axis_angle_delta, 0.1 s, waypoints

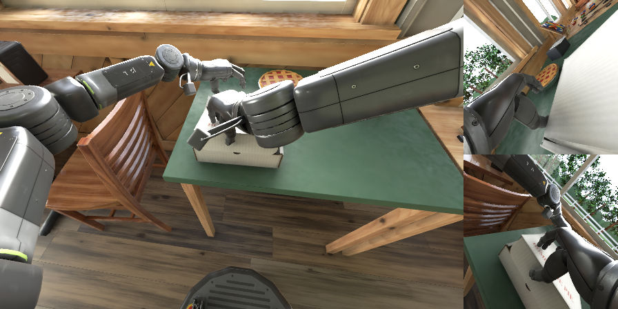R 480 83 116, 23 16 -96, 80 53 28, 55, tips 15 9 124, 23 79 126, 7 80 125, -10 40 66, -21 39 60. L 706 86 68, 28 -35 -89, -42 79 -45, 62, tips 15 -8 124, 23 -85 125, 6 -85 125, -10 -40 66, -21 -39 59. Base. Camera 165 11 442, 59 9 -80, 12 -99 -2

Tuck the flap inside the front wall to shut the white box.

right position: 0.3 -0.3 0.5; rotation: 0.53 -0.83 0.16 9.0; gripper: 4.2; thumb: -0.2 0.7 -0.1; index: 0.0 0.5 0.0; middle: 0.0 0.5 0.0; ring: 0.0 0.0 0.0; little: 0.0 0.0 -0.1
left position: 0.1 0.0 -0.2; rotation: -0.39 0.58 0.72 0.6; gripper: 6.4; thumb: 0.0 0.2 0.1; index: 0.0 0.0 0.0; middle: 0.0 0.1 0.0; little: 0.0 0.0 0.0
base: 0.0 0.0 0.0
